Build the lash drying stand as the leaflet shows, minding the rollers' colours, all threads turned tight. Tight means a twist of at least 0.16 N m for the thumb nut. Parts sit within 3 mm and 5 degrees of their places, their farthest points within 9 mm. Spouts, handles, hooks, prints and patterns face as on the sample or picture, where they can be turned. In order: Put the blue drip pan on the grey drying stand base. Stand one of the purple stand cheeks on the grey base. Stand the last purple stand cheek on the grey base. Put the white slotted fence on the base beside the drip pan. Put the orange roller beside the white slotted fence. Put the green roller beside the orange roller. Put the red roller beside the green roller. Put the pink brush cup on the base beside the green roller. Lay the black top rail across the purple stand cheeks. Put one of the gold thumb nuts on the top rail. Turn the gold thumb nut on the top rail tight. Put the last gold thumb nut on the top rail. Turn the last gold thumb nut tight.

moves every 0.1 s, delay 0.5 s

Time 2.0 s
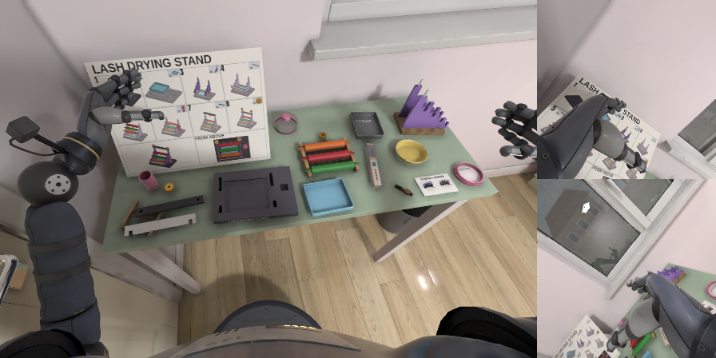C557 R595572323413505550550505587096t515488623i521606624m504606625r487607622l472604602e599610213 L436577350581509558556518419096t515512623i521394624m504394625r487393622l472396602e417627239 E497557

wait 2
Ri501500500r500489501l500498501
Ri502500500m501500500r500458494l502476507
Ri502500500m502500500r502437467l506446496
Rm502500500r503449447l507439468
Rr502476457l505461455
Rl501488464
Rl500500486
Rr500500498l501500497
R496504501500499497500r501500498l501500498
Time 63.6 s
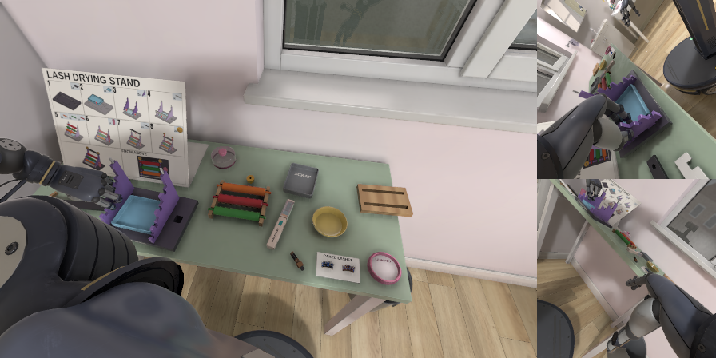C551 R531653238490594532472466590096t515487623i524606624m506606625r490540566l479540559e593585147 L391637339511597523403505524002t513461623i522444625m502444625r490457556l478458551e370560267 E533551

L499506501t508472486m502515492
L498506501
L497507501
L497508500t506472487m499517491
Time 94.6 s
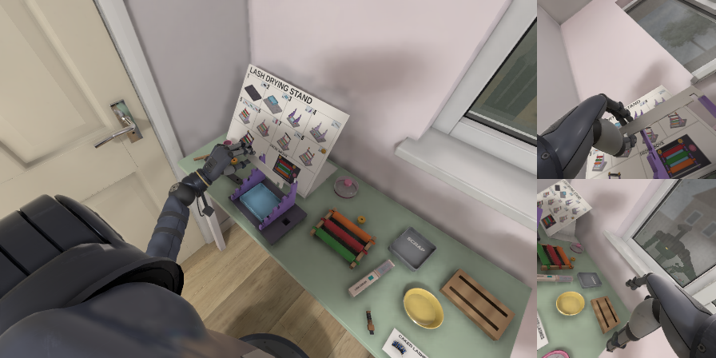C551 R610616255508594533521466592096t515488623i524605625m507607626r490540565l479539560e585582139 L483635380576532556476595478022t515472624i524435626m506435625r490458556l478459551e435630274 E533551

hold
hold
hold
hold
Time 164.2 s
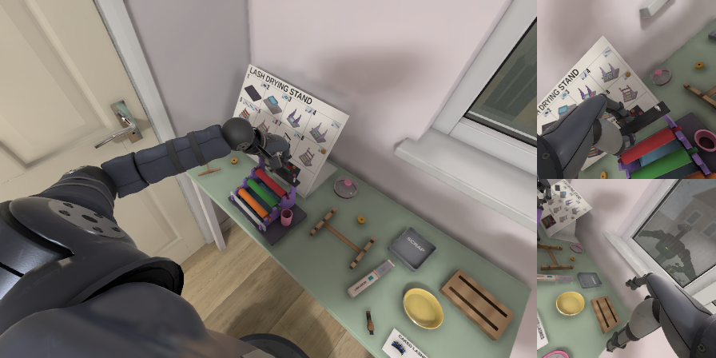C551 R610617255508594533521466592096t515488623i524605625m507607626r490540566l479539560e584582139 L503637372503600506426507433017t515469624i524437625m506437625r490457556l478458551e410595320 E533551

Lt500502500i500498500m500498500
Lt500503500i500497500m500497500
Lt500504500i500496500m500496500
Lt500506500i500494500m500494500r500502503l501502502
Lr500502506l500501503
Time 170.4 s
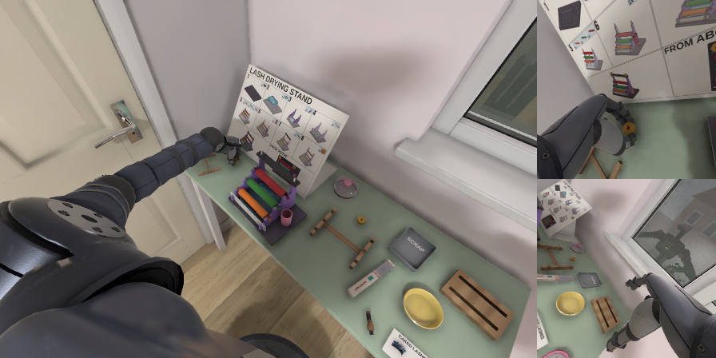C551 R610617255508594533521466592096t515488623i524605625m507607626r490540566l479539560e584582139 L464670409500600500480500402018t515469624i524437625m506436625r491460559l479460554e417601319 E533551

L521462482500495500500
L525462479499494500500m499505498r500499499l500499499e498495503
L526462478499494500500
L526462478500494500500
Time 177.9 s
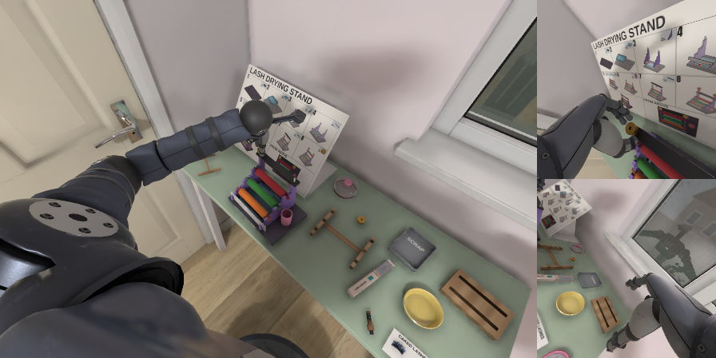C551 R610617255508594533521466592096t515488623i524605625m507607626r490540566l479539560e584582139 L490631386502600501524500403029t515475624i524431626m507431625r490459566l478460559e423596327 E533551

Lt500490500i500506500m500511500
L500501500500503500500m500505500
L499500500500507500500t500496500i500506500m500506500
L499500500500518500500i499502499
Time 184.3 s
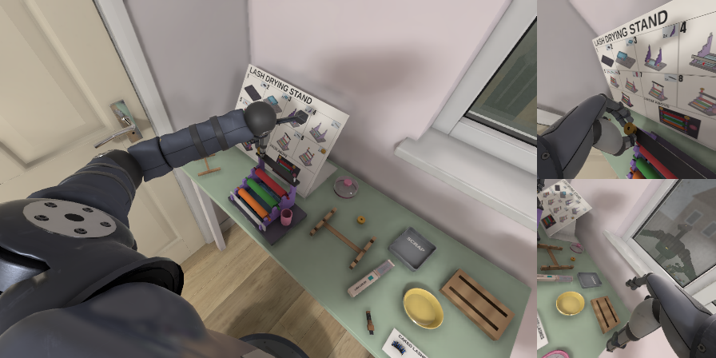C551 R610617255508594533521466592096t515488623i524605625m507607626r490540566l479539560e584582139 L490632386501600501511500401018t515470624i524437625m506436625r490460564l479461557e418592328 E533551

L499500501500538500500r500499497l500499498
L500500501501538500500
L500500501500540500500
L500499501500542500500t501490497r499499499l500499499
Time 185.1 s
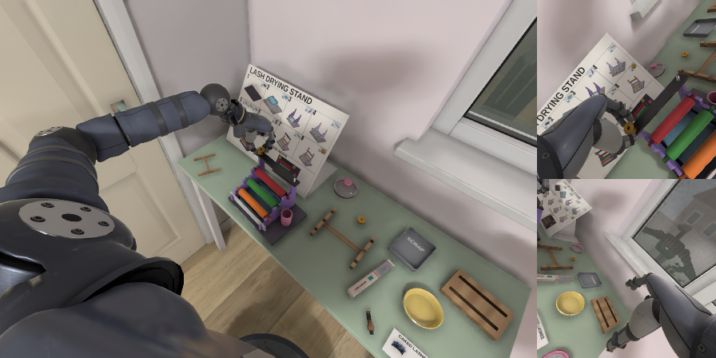C551 R610617255508594533521466592096t515488623i524605625m507607626r490540566l479539560e584582139 L490632386500600501407501462018t515469624i524437625m506436625r490459558l479459552e406578328 E533551

L500499500500531500500r500499499
L500499500500514501500t500492498
Lt500493498
hold
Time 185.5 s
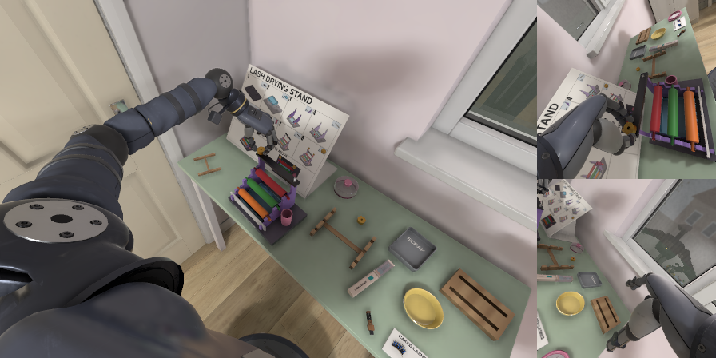C551 R610617255508594533521466592096t515488623i524605625m507607626r490540566l479539560e585582139 L490632386501600501404501528018t515469624i524437625m506436625r490458557l478458551e419582334 E533551

hold
hold
L499500500500498500500t500495499i499503499m500502500
L499500500500494500500t500498500i500501500m500501500
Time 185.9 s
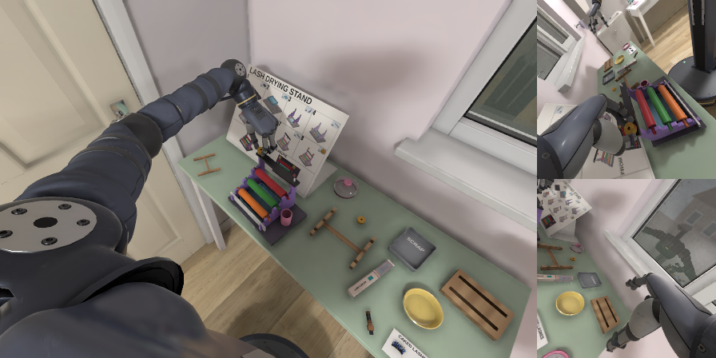C551 R610617255508594533521466592096t515488623i524605625m507607626r490540566l479539560e584582139 L490632386501600500426501568018t515470624i524437626m506436625r490457556l478458551e432580340 E533551

L499499499500484500500t500501500i500499500m500499500
L500498499500472499500t500502500i500497500m500498500
L499498500500461499500t501503500i500496500m500496500
L499498500499454500500t501503500i500496500
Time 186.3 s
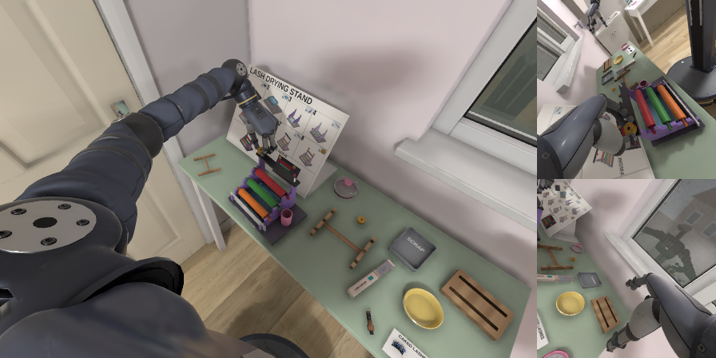C551 R610617255508594533521466592096t515488623i524605625m507607626r490540566l479539560e584582139 L490632386501600500426500568018t515470624i524437626m506436625r490457556l478458551e433580340 E533551

L500498499499453499500e459491482
L501499499500455499500t500501500i500498500r500501502l500501502
L500500499500458499500t500501500r500501504l501502503
L501500499500461499500r500503505l501502506
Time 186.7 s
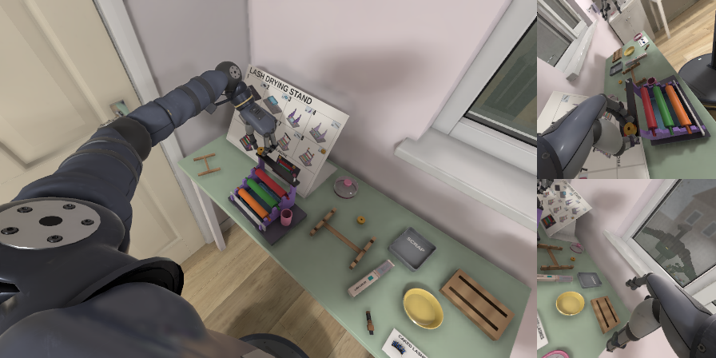C551 R610617255508594533521466592096t515488623i524605625m507607626r490540566l479539560e584582139 L490632386501600501412501548021t514472624i524436626m506435625r490457556l478458551e425581337 E533551

L501500499499462499500i499500500m500499500r500501506e492501493
L501500499499461499500l500500503
L500500500499460500500r500499503l500500502
L500500501499457500500r500500502l500500502
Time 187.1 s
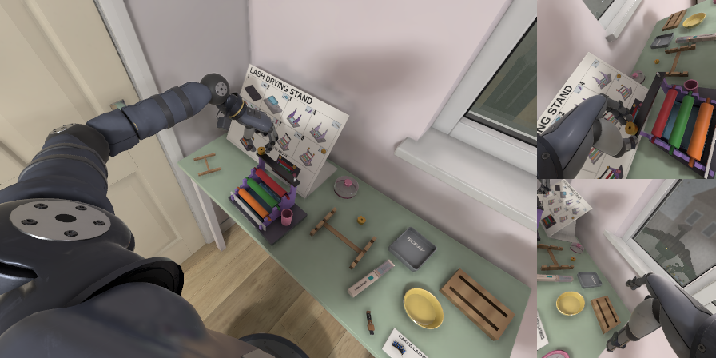C551 R610617255508594533521466592096t515488623i524605625m507607626r490540566l479539560e585582139 L490631386500600501402501481027t515474624i524432626m506432625r490458556l478458551e409578330 E533551

L500500501499453500500r500500502
L501500501500450500500
L501500501500449500500
L500501501499451500500
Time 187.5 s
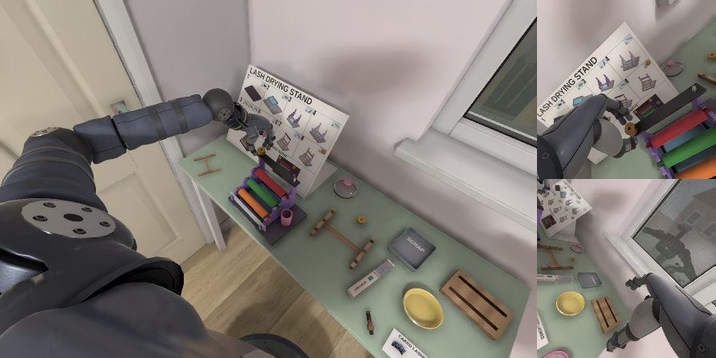C551 R610617255508594533521466592096t515488623i524605625m507607626r490540566l479539560e585582139 L490631385501600501429501430029t515475624i524431626m506431625r490460563l479460557e404578327 E533551

L500503500499455501500e544518509
L500503499499467501500
L500501500499484501500
hold
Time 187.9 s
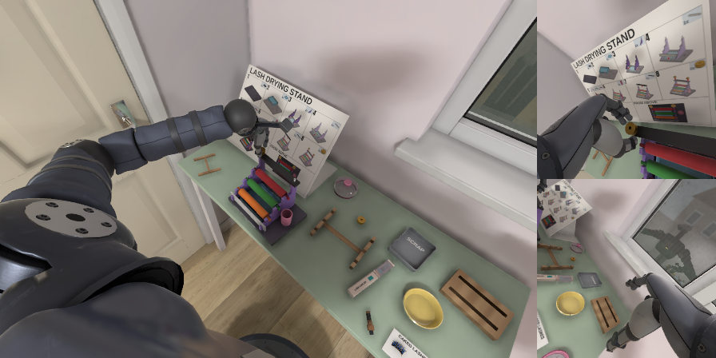C551 R610617255508594533521466592096t515488623i524605625m507607626r490540566l479539560e585582139 L490631386502600500480500402029t515475624i523431626m506431625r490460565l478460559e413587328 E533551

hold
hold
Lt500492500i500506500m500508500
L501501500500501500500t500490500m500511500
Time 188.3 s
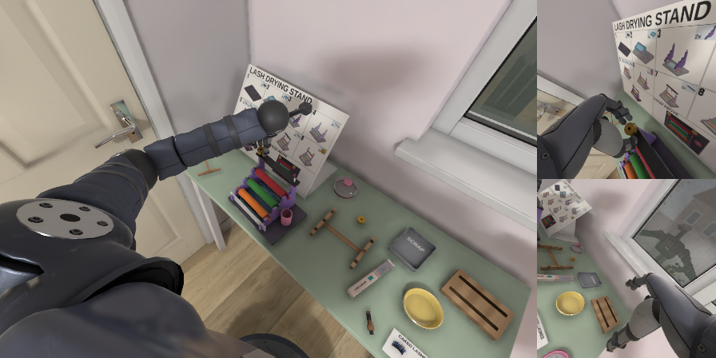C551 R610617255508594533521466592096t515488623i524605625m507607626r490540566l479539560e584582139 L490632386502600501548500412029t515475624i523431626m506431625r490459566l478460559e429595331 E533551

L500501500500503500500t500495500i500507500m500505500
L499500500500507500500t500501500i500507500m500500499
L500500500500518500500t500495498i500503499m500502498
L500501500500531500500t500489497i499503498m500505498r500500498l501500498
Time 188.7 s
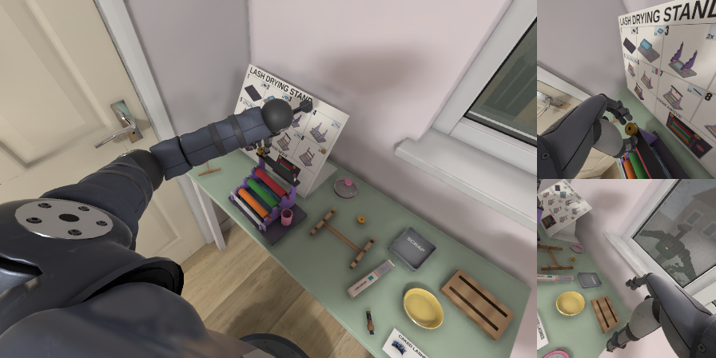C551 R610617255508594533521466592096t515488623i524605625m507607626r490540566l479539560e585582139 L490632386501600501555500416029t515475624i523431626m506431625r490459566l478460559e431595331 E533551

L499500499501541500500r500500497
L499500499501546500500t500489497i499504499l501500497
L499500500500548500500t500489497i499506498m500506498r500500497e462472494
L499500500500548500500t500489497r500500497l500500498
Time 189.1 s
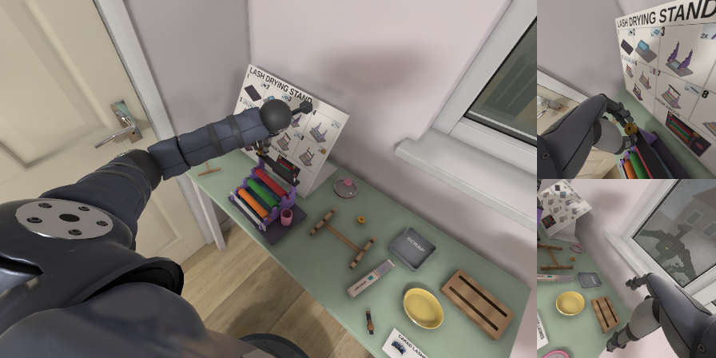C551 R610617255508594533521466592096t515488623i524605625m507607626r490540566l479539560e584582139 L490632386501600501550500413019t515471625i524437626m506437626r490459566l478460559e429595331 E533551

L499500500501545499500l500500498
L499499500501542499500r500500497l500500498e486478500
L499499500501540500500l500499498
L499500501500538500500
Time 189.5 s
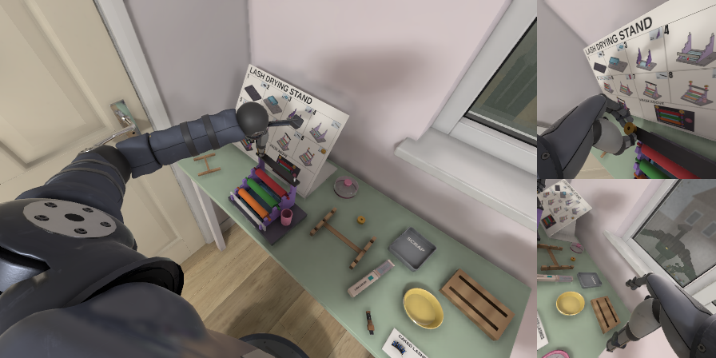C551 R610617255508594533521466592096t515488623i524605625m507607626r490540566l479539560e585582139 L491632386501600501495501400017t516469624i524436626m506437625r490460563l479460557e414588328 E533551

L500500501500538499500t499489497r500499498l500499498
L500500501500539499500
L500499501501540500500
L500499500501543500500r499499499l500499499
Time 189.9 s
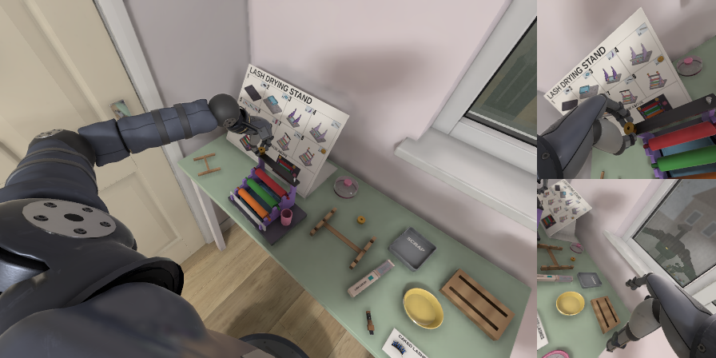C551 R610617255508594533521466592096t515488623i524605625m507607626r490540566l479539560e584582139 L490632385501600501433501426017t516469624i524437625m506437625r490460560l479460554e404577327 E533551

L500500500501546500500
L500500500501546500500t499493498i500504499m500505498r500499499
L501500500501544501500r500499499
L500499500500531501500
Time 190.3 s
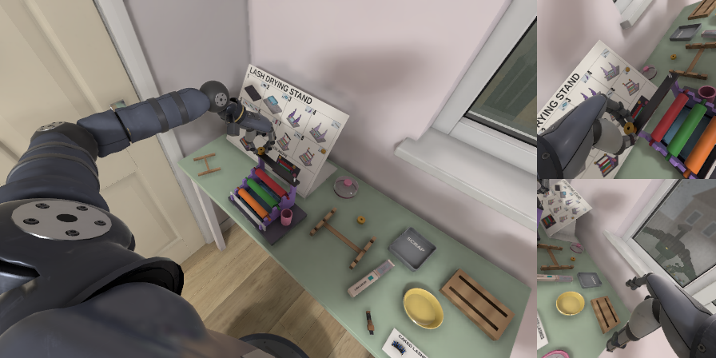C551 R610617255508594533521466592096t515488623i524605625m507607626r490540566l479539560e584582139 L490632386501600500403501475017t515469624i524437625m506437625r490459558l478459552e407577329 E533551

L500499500500514501500t500491498
Lt500492498
L499499499i499503499
hold
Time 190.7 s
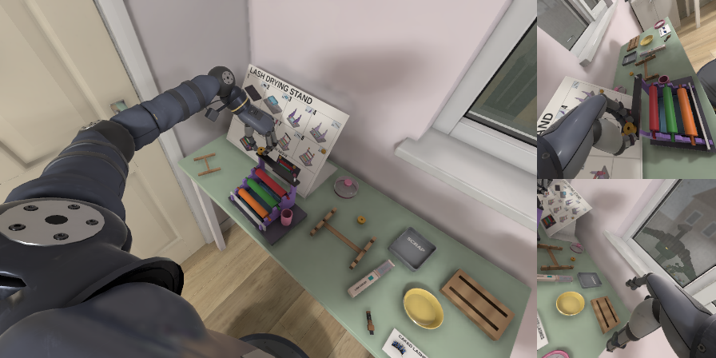C551 R610617255508594533521466592096t515488623i524605625m507607626r490540566l479539560e584582139 L490632386502600501408501540017t515469624i524437625m506437625r490458557l478458551e422580336 E533551

hold
hold
L500500500500498500500t500496499i500501500m500502499
L500500500500494500500t500501500i500499500m500499500
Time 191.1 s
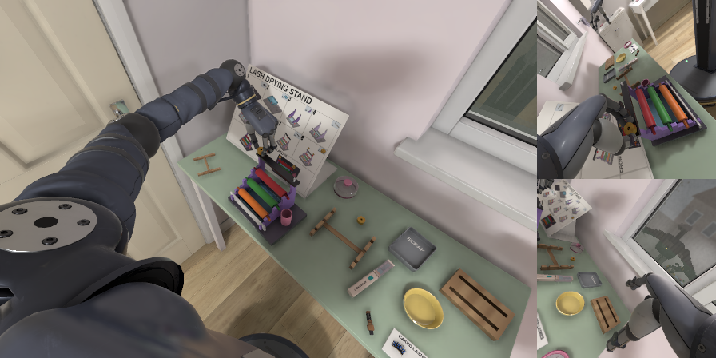C551 R610617255508594533521466592096t515488623i524605625m507607626r490540566l479539560e584582139 L490632386501600500424501565018t515470624i524437625m506437625r490458556l478458551e431580340 E533551

L499499500500484500500t500502500i500498500m500498500
L499498500500472499500t500503500i500497500m500497500e469500489
L499498499500462499500t500504500i500496500m500496500
L499498499499455500500
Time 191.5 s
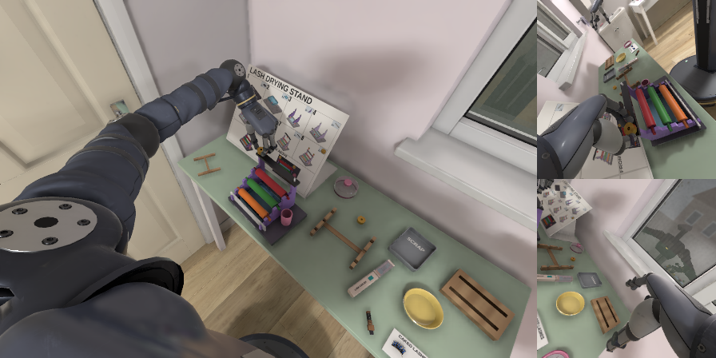C551 R610617255508594533521466592096t515488623i524605625m507607626r490540566l479539560e584582139 L490632386501600500424500564018t515470624i524437625m506437625r490458556l478458551e431580339 E533551

L500498499499454499500r500500503l501502502
L500499499500456499500r500501504l500501503
L501500499500459499500r500503504l501502506
L501500499499461499500r500501505l500500504
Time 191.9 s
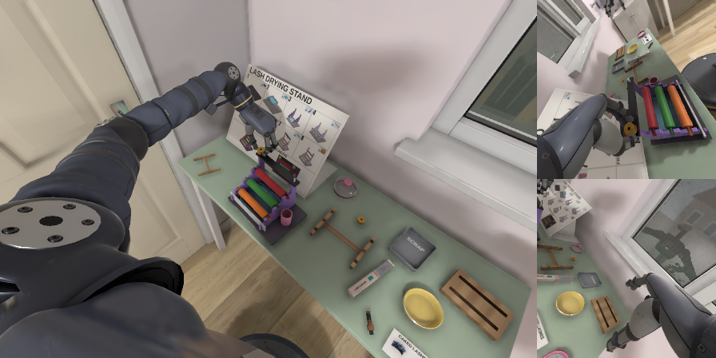C551 R610617255508594533521466592096t515488623i524605625m507607626r490540566l479539560e584582139 L490632386501600501410501544022t515472624i524435625m506435625r490458556l478458551e423580337 E533551

L500500500499461499500l500500502
L500500500499461500500r500500504l500500502
L500500500499461500500r500500502
L501500501500458500500r500500502
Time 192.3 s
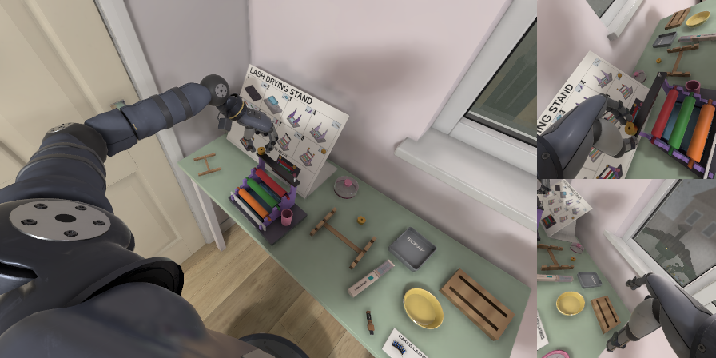C551 R610617255508594533521466592096t515488623i524605625m507607626r490540566l479539560e585582139 L490631386501600501402501478028t515475624i524432625m506432625r490458559l478459553e408577330 E533551

L501500501500453500500l500500501
L501499501500451500500r500500501
L500500501499450500500
L500501501499452500500l501501501
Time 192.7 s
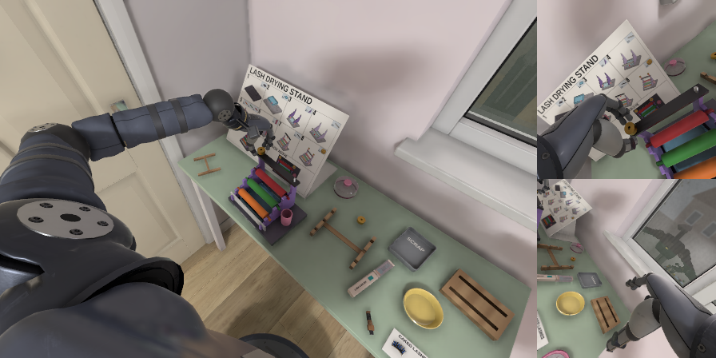C551 R610617255508594533521466592096t515488623i524605625m507607626r490540566l479539560e585582139 L490631385501600500431501428028t515475624i524432625m506432625r490459564l478460557e404576327 E533551

L501503500499456500500
L500503499499469501500
L500502499499486501500
hold
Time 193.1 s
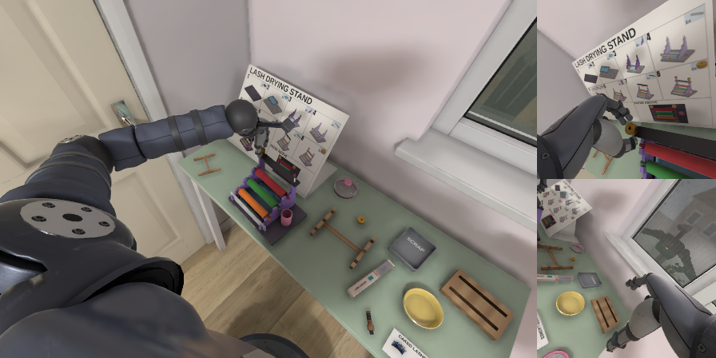C551 R610617255508594533521466592096t515488623i524605625m507607626r490540566l479539560e585582139 L490631386502600501491501400028t515475624i524432625m506432625r490459565l478460559e413585329 E533551

hold
Lt500499500i500501500m500501500
Lt500490500i500509500m500505500
L501500500500501500500i500508500
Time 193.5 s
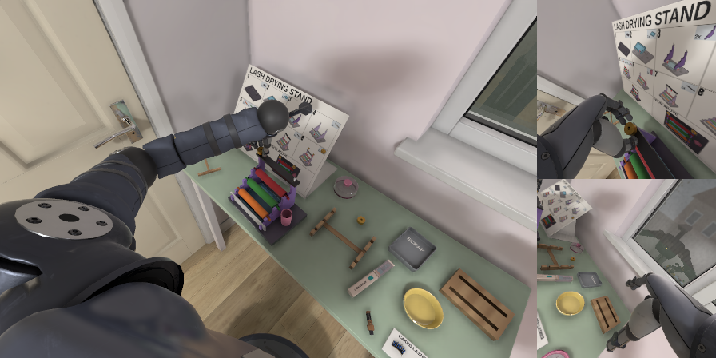C551 R610617255508594533521466592096t515488623i524605625m507607626r490540566l479539560e584582139 L490632386502600501551500414028t515475624i524432625m506432625r490460566l479461560e428594331 E533551

L500500500500503500500t500495500m500505500
L499500500500506500500t501501500i499500500m500505500
L499500500500518500500t501494498i499504499m500502499
L499501500501531500500t501488497i499506498m500502498r500500498l500499498e469485497
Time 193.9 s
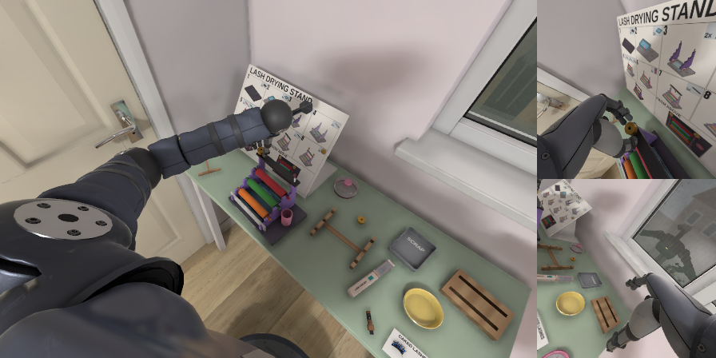C551 R610617255508594533521466592096t515488623i524605625m507607626r490540566l479539560e585582139 L490632386502600501553500415028t515475624i524432625m506432625r490460566l479461560e430594331 E533551

L499501500501541500500t500486496i499507498m500502498r500500497l501500497
L499500500500546500500t500487496i499507498m500504498l501500497
L500500500500548500500i499508498r500500497l501500497
L500500500501548500500r500500497
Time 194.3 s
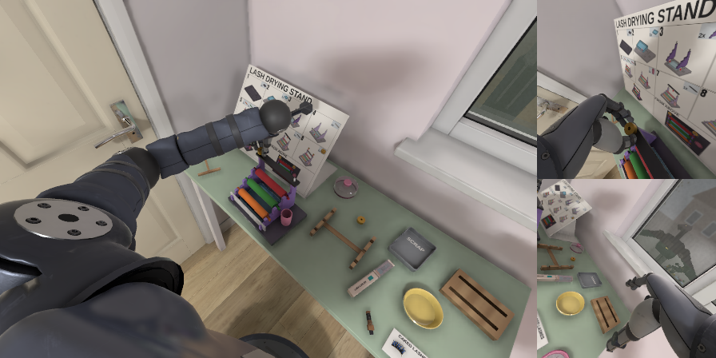C551 R610617255508594533521466592096t515488623i524605625m507607626r490540566l479539560e584582139 L491632386502600501549500413019t515471625i524437626m506437626r490460566l479461560e428594331 E533551

L500499500501544500500l500500498
L499499500501541499500r500500497l500500498e487478500
L499500500500539499500
L499500501500537500500r500499497l500499498
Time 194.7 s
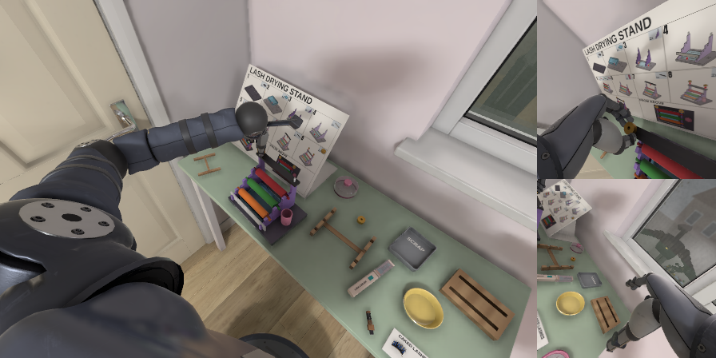C551 R610617255508594533521466592096t515488623i524605625m507607626r490540566l479539560e585582139 L490632386501600500494500400017t515469624i524437626m506437625r490460563l479461557e414586329 E533551

L500500501500537500500
L500500501501539500500
L500499500501540500500r499499498l500499499
L500499500500542500500
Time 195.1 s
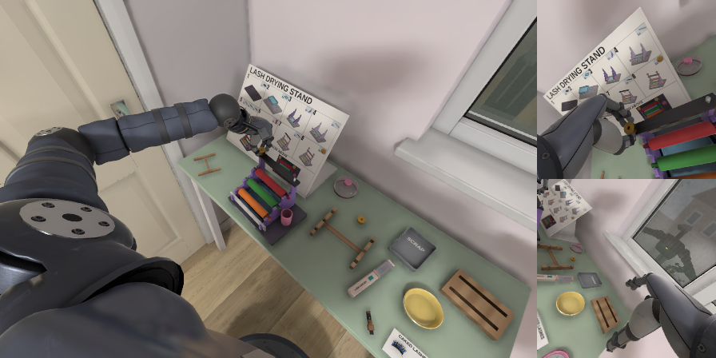C551 R610617255508594533521466592096t515488623i524605625m507607626r490540566l479539560e585582139 L490632385501600501433501426017t515469624i525437626m506437625r490460560l479461554e404577327 E533551

L500500500500546500500
L501500500501547500500r500498499l500499499
L501500500501544500500
L500499500501533500500
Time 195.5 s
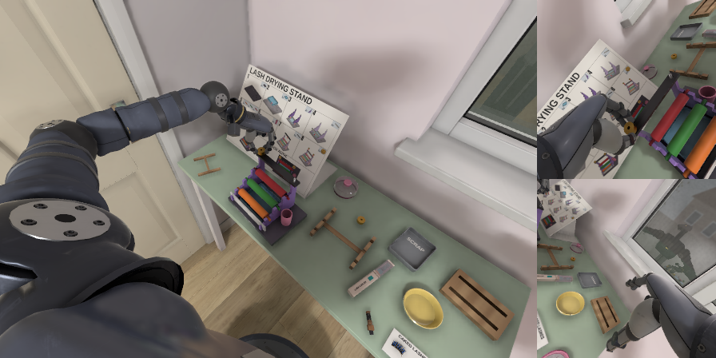C551 R610617255508594533521466592096t515488623i524605625m507607626r490540566l479539560e584582139 L490632386501600501403501474017t515469624i525437626m506436625r490459558l479460552e407576330 E533551

L499499500501516501500
hold
hold
hold
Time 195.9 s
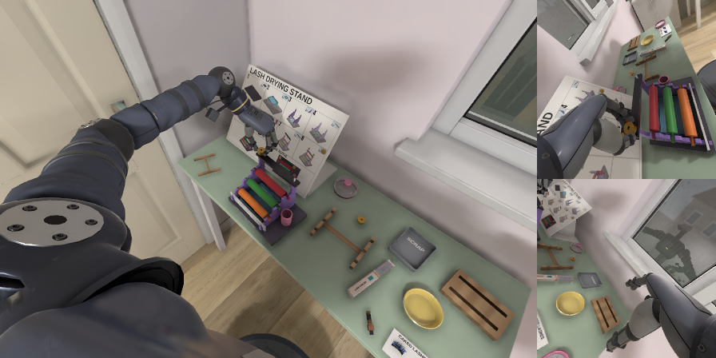C551 R610617255508594533521466592096t515488623i524605625m507607626r490540566l479539560e584582139 L490632386501600500408501540017t515469624i525437626m506436625r490458556l478458551e422580336 E533551

hold
L500500500500498500500t500494499i499504499m500502499
L500500500500494500500t500499500i500501500m500501500
L500499499500484500500t500501500i500498500m500498500e481499495
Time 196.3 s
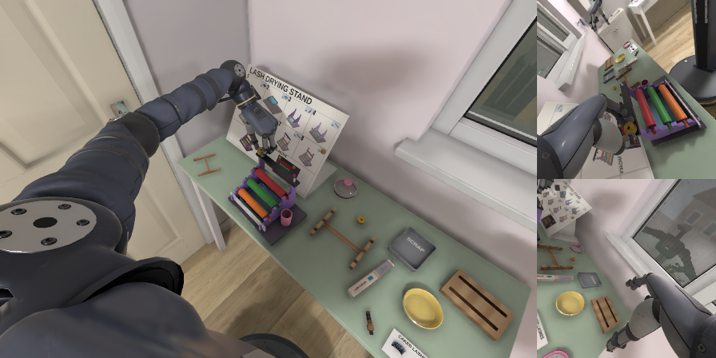C551 R610617255508594533521466592096t515488623i524605625m507607626r490540566l479539560e584582139 L490632386501600501424501565017t515469624i525437626m506436625r490457556l478458551e431579340 E533551

L499498499500472500500t500502500i500497500m500497500
L499497499499461499500t501503500i500496500m500496500
L499497500499455499500t501504500i500494500m500496500r500501502l500501501
L499499500500454499500i499496500m500498500r500504504l501503503
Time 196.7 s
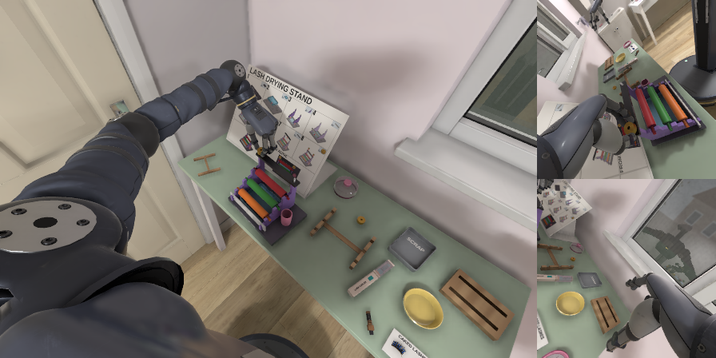C551 R610617255508594533521466592096t515488623i524605625m507607626r490540566l479539560e584582139 L490632386501600501423500564017t515469624i525437626m506436625r490457556l478458551e431579340 E533551

L500499499500456499500i499498499r500501505l501503505
L501500499499459499500i499501499r500501503
L501500499499462499500r500499505l500500505
L501500499500464499500
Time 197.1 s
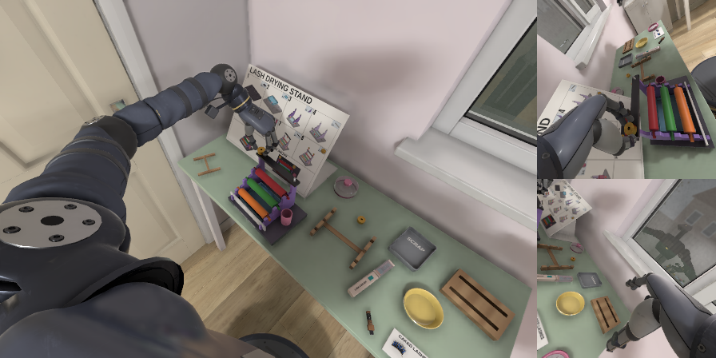C551 R610616255508594533521466592096t515488623i524605625m507607626r490540566l479539560e584582139 L490631386501600500405500530023t514472625i525434626m506433625r490457556l478458551e419579335 E533551

L500500500500463500500
L500500500499462500500r500500502l501500502
L501500500499460500500
L501500501499455500500r500501501
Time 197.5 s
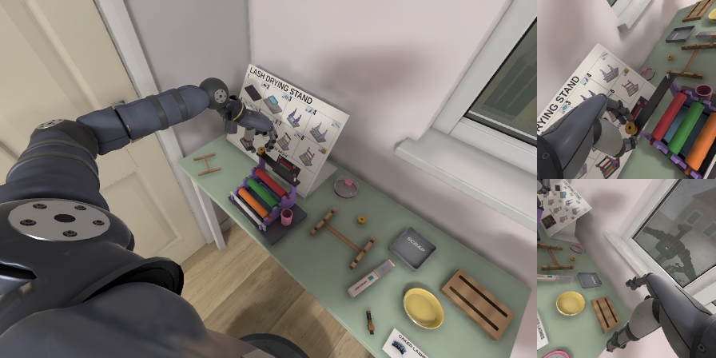C551 R610616255508594533521466592096t515488623i524605625m507607626r490540566l479539560e585582139 L490631386501600501406501465029t515475625i524431625m506431625r490459560l479461555e406575329 E533551

L501500501500452500500r500501501
L500500501500451500500
L500501501499452500500
L500503500499454500500
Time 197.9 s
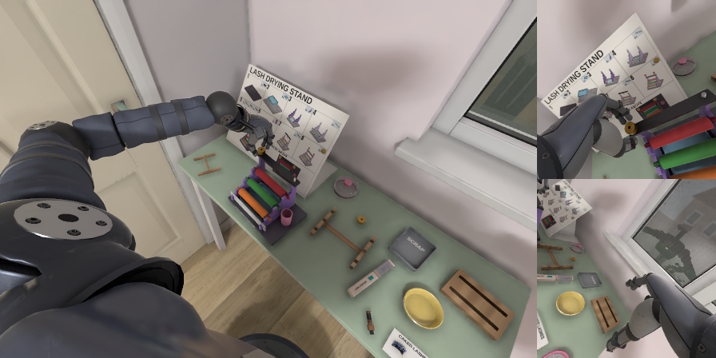C551 R610616255508594533521466592096t515488623i524605625m507607626r490540566l479539560e585582139 L490631385501600500439501421029t515475625i524431625m506431625r490459564l478461559e404576328 E533551

L500503500499465501500
L500502500499483501500
hold
hold
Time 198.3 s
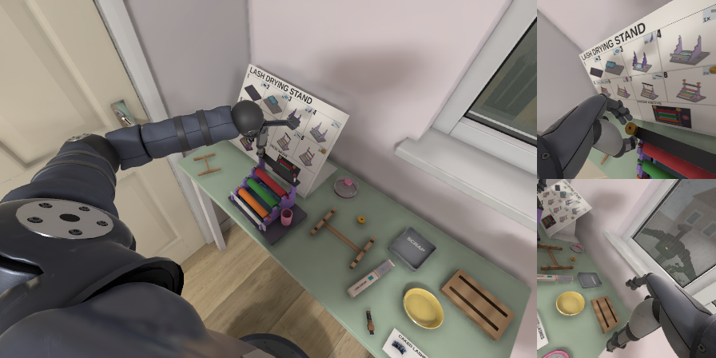C551 R610616255508594533521466592096t515488623i524605625m507607626r490540566l479539560e585582139 L490631386502600501505501400029t515475625i524431625m506431625r490460566l479461560e415585330 E533551

hold
hold
Lt500495500i500507500m500507500
Li500510500m500511500
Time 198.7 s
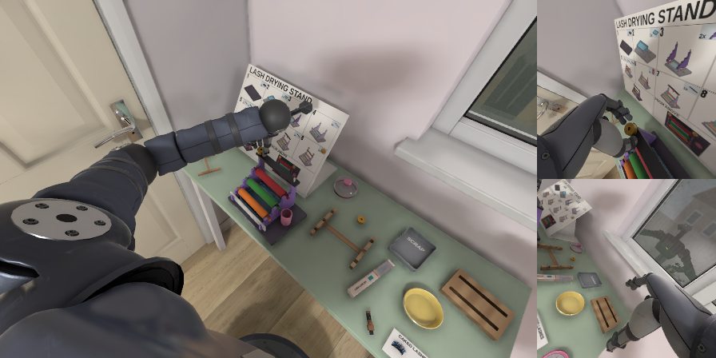C551 R610617255508594533521466592096t515488623i524605625m507607626r490540566l479539560e584582139 L490632386502600501551500414029t515475625i524431625m506431625r490460566l479461560e428592332 E533551

L500500500500502500500t500495500i500507500m500505500
L500500500500506500500t500500499i500499500m500502500
L500500500500518500500t501494498i499501499m500500499l500500499
L499500500501531500500t501490497i499504498m500503498r500500497l500500498e469484496
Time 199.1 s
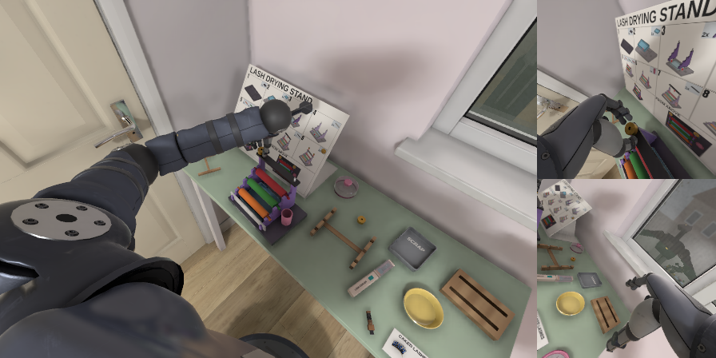C551 R610616255508594533521466592096t515488623i524605625m507607626r490540566l479539560e585582139 L490632386501600501552500414029t515475625i524431625m506431625r490460566l479461560e429592332 E533551

L499500500501541500500t501487497i499506498m500505498l501500497
L499499499500546500500r500500497
L499499499500548500500t500490498r500500497l501500497
L500499500501548500500i499506499r500500497
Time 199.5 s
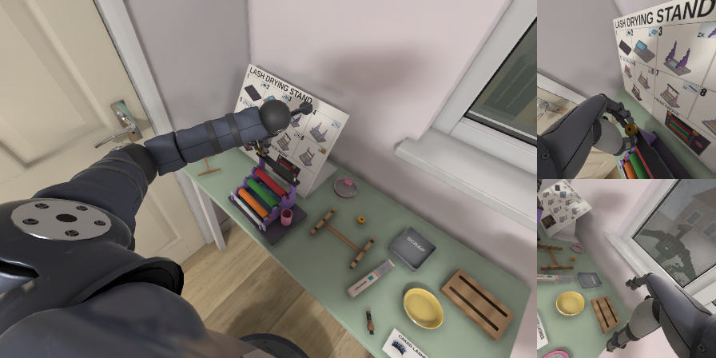C551 R610617255508594533521466592096t515488623i524605625m507607626r490540566l479539560e585582139 L491632386501600500548500412020t515473625i524437626m506438626r490460566l479461560e428592332 E533551

L500500500501544499500m499506498r500500497l500500498
L499499500501540499500t499491497r500500497l500500498e487478500
L499499501501538499500
L499500501500537500500r500499497l500499498
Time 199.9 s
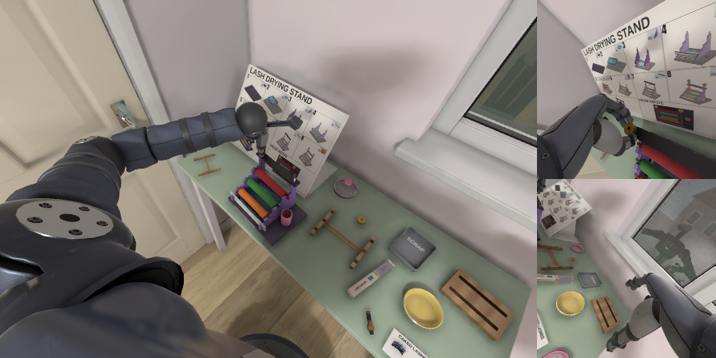C551 R610617255508594533521466592096t515488623i524605625m507607626r490540566l479539560e585582139 L490633386501600500493500400017t516470624i524437625m507438625r490460563l479461557e413584330 E533551

L499500501500536500500
L499500500500537500500
L500499500501539500500t499491498i499506498r499499499l500499499
L500500500501542500500t499492498m500505498
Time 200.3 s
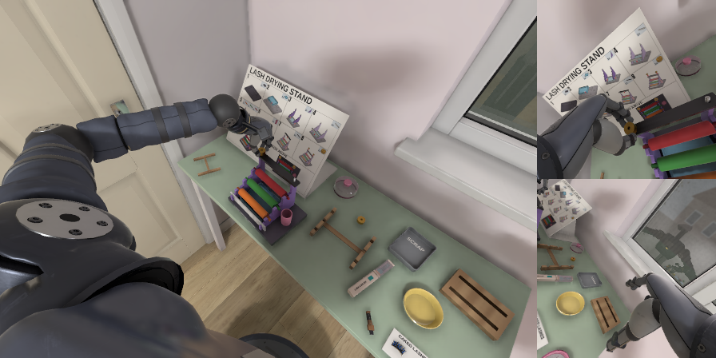C551 R610617255508594533521466592096t515488623i524605625m507607626r490540566l479539560e584582139 L491632385501600501432501426017t516470624i524437626m506438625r490460560l479461554e404575328 E533551

L500500500501545500500t499493498i499505498m500504498r500499499l500499499
L500500500501546500500i500504499r500498499l500499499
L500500500501545500500t499493498i500503499
L500499500500535501500
